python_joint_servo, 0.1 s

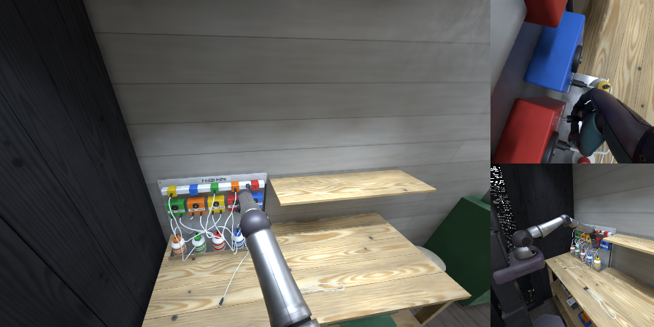R joints -10 78 -17 38 18 46 109, 818 77 230, 45 55 -70, -5 -76 -64, 0, tips 11 36 105, 19 57 107, 7 45 62, -10 44 55, -22 42 50. Torso joints 917. Base. Camera 32 142 1011, 87 -11 -47, -13 -99 0
arm.servo_j([-0.178, 1.358, -0.299, 0.664, 0.307, 0.810, 1.895])
arm.gripper.move(0.000)
arm.move_thumb(0.011, 0.036, 0.105)
arm.move_index(0.019, 0.057, 0.107)
arm.move_middle(0.007, 0.045, 0.062)
arm.move_ring(-0.010, 0.044, 0.055)
arm.move_little(-0.022, 0.042, 0.050)
torso.move(0.917)
base.move(0.000, 0.000, 0.000)

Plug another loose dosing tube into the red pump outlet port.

arm.servo_j([-0.174, 1.335, -0.278, 0.712, 0.312, 0.757, 1.842])
arm.move_thumb(0.021, 0.056, 0.093)
arm.move_index(0.023, 0.036, 0.093)
arm.move_middle(0.007, 0.046, 0.062)
arm.move_ring(-0.011, 0.044, 0.054)
